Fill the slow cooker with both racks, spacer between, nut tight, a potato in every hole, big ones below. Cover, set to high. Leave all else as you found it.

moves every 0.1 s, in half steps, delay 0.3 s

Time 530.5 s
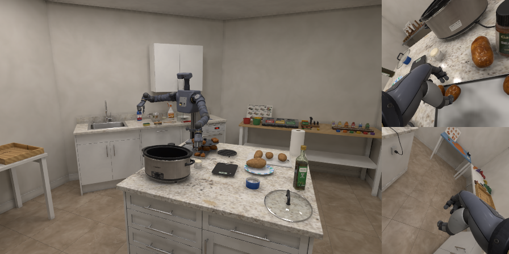C513 R356608907500600500450500413022t515521624i515573626m507543574r490540566l479539559e371579999 L514661723500600497501503600043t515482624i524424625m507424625r491460565l479460559e539608825

L505518503494474499500
L505524503494480499500
L503532502497488498500
L499536502500496500500
L498534499
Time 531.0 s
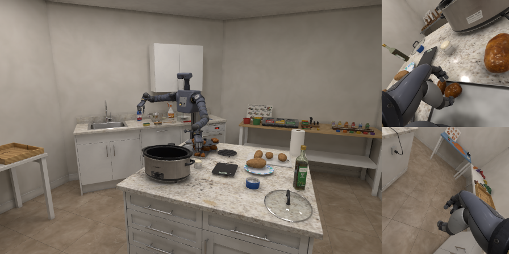C513 R356608907500600500450500413022t515521624i515573626m507543574r490540566l479539559e371579999 L516665724503599489475511596048t515485624i524422625m507422625r491460566l479461559e539612828

L500526500
L501514503
hold
hold
Lt500493500i500506500m500506500
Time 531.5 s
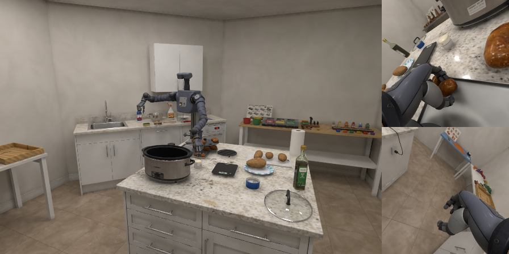C513 R356608907500600500450500413022t515521624i515573626m507543574r490540566l479539559e371579999 L516673724503599489472512595049t515485624i524422625m507422625r491460566l479461559e535614828

Lt500487500i500512500m500512500
Li500512500m500512500
Lt500499500i500502500m500501500
Lt501493498m499501498r500500499l500500499
L500502500t502486496i499503498m499504497r500500497l501500497
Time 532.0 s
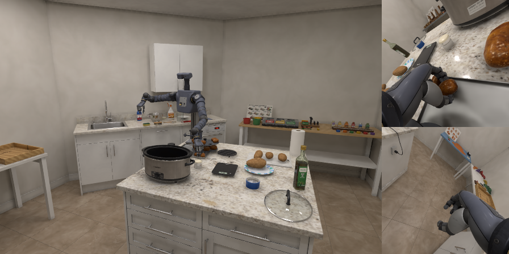C513 R356608907500600500450500413022t515521624i515573626m507543574r490540566l479539559e371579999 L516673725503599488472512595036t515479625i524428625m507428626r491460566l479461559e535614829

L500498500t502483495i499506498m500507497
L500484500t501485497i499508499r500500497l501499497
L500470500t501485497i499510499m500509498r500500497l501499497
L500458500
L500454500r500500497l500500498
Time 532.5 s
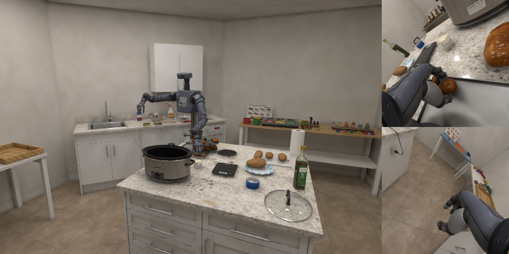C513 R356608907500600500450500413022t515521624i515573626m507543574r490540566l479539559e371579999 L516673725503599489472512595034t516476624i524427625m506428625r491460563l479461557e535614829

L500462500r499500497l500500498
L500474500
hold
Lt500484496r500499499l500499499
hold
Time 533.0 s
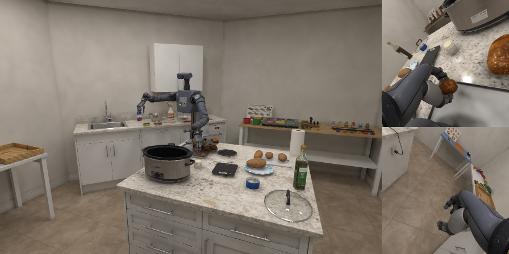C513 R356608907500600500450500413022t515521624i515573626m507543574r490540566l479539559e371579999 L516663725503599488472512595034t515477624i524428626m506429625r490460559l479460553e538613828

hold
L502478504i499508498r500499499l500499499
L506454506
L513428510
L518412517500498500500t502484496r500499499
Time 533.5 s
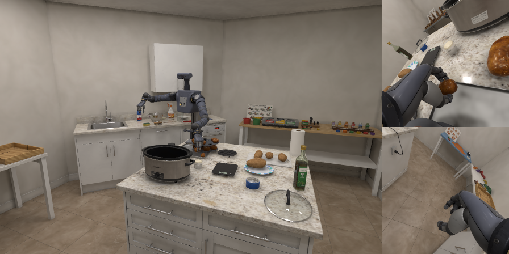C513 R356608907500600500450500413022t515521624i515573626m507543574r490540566l479539559e371579999 L516662725503599489472512595034t514477624i524428626m506429625r490459557l479459552e539613828

L530406529e558480504
L545418542500498500500e574480513
L562442557502496501500r499499499e585486528
L574466568502494501500e593490542
L579484571
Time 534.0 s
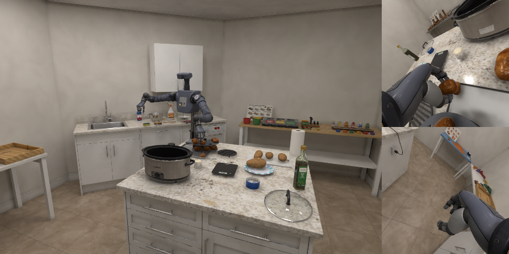C513 R355608907500600500450500413022t515521624i515573626m507543574r490540566l479539559e371579999 L522641730504599488471513595034t515477624i524428625m506429625r490458556l478458551e549610829

L577500570501496498500
L567526564501496498500
L553552552502496501500
L533566531502496501500
L516564512
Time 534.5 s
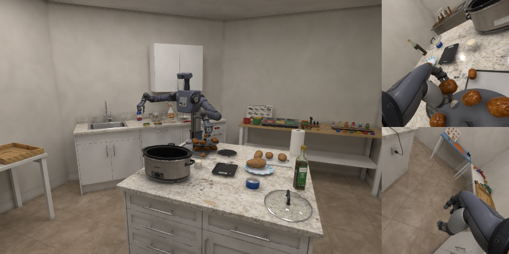C513 R356608907500600500450500413022t515521624i515573626m507543574r490540566l479539559e371579999 L541635747504599487467513594034t515477624i524428625m506429625r490458556l478458551e573608841

L505552503
L502538501t501488498i499506499m500506498
L499520502t500496499i500502499m500502499
Lt500501500i500499500m500499500
Lt500502500i500498500m500498500
